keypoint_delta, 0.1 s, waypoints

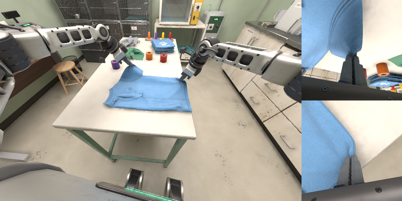R 177 352 475, -24 93 28, 54 -12 83, 2. L -119 303 551, 46 83 31, -38 -13 92, 2. Base. Head 11 49. Camera 1236, 0 75 66, 100 0 0

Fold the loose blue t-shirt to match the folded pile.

R503495490500498509492497502 L497481479503501495499500503 B499500500
